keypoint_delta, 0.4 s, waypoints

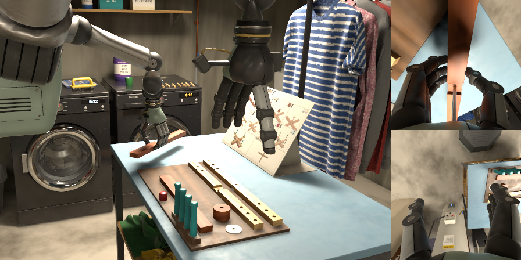R 91 201 668, 0 100 0, -37 0 93, 126, tips 0 -75 145, 23 74 147, 0 74 147, -23 74 147. L -150 508 1490, 1 100 0, -88 1 47, 30, tips 0 26 145, 23 -22 146, 0 -22 146, -23 -22 147. Base. Camera 580, 1 29 96, 100 -2 0

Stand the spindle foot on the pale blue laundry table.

R500500500 L484540523512499493488500512t500474490i500513497m500513496r500515495 B500500500
